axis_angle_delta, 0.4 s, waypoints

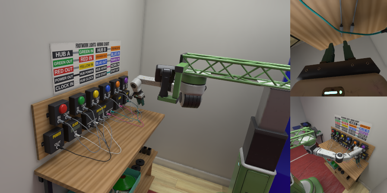R 805 -440 106, -14 -39 -91, 96 -29 -3, 30. Base. Camera 210 1095 753, 32 -89 -33, -92 -37 9

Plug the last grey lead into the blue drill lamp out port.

position: 1.6 -0.9 -2.7; rotation: -0.18 -0.20 -0.96 5.9
base: 0.0 0.0 0.0
